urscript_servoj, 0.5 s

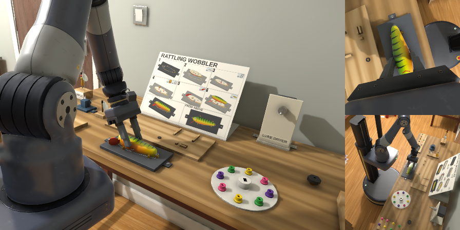R joints -30 40 113 144 -45 143, 362 65 40, 5 -45 -89, -99 -12 0, 45. Torso joints 478. Base. Camera -111 -426 421, 75 54 -38, 61 -79 9
servoj([-0.5159, 0.6904, 1.9792, 2.5049, -0.7773, 2.4960])
rq_move(150)
set_torso([0.478])
set_base([0.000, 0.000, 0.0000])

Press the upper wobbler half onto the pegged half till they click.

servoj([-0.5129, 0.7391, 1.9781, 2.4792, -0.7339, 2.5332])
rq_move(173)
set_torso([0.476])
